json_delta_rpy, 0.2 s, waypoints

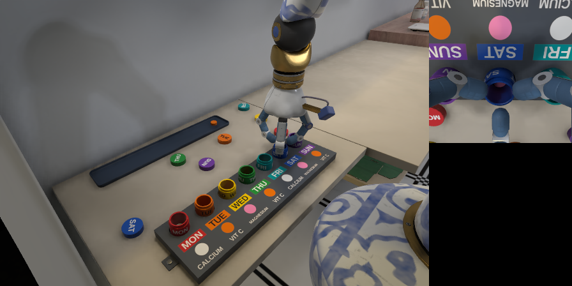R 403 -97 44, 0 0 -100, 50 86 0, 28, tips 0 -22 132, 19 11 132, -19 11 133. Base. Camera 132 347 395, 62 -55 -56, -69 -72 -5

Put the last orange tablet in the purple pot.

{"arm": {"position": {"x": 10.2, "y": -0.4, "z": 6.9}, "rotation": {"roll": 0.0, "pitch": 0.0, "yaw": -1.5}, "thumb": {"thumb_x": 0.0, "thumb_y": -0.4, "thumb_z": 0.0}, "index": {"index_x": 0.6, "index_y": 0.2, "index_z": 0.0}, "middle": {"middle_x": -0.4, "middle_y": 0.4, "middle_z": 0.0}}, "base": {"forward": -0.1, "left": -0.2, "turn_left": 0.0}}
